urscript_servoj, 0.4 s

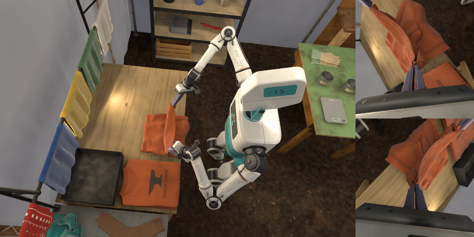R joints -40 127 26 125 -92 31 -63, 471 -216 937, 41 30 -86, 70 50 51, 4. L joints 36 30 -31 126 -134 98 -71, 476 111 933, 45 -33 -83, -68 47 -56, 4. Torso joints 350. Base. Camera 487 595 2304, -3 -46 -89, -100 -5 6
servoj([-0.7006, 2.2117, 0.4580, 2.1739, -1.6041, 0.5338, -1.0934]) # right
rq_move(248) # right
servoj([0.6244, 0.5282, -0.5401, 2.1930, -2.3424, 1.7168, -1.2454]) # left
rq_move(248) # left
set_torso([0.350])
set_base([0.000, 0.000, 0.0000])

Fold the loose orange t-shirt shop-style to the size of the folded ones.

servoj([-0.7544, 2.3435, 0.5474, 2.0082, -1.4153, 0.6206, -1.1037]) # right
servoj([0.8849, 0.4880, -0.7008, 1.9675, -2.2622, 1.7642, -1.1340]) # left
rq_move(255) # left
set_base([0.000, 0.000, 0.0002])
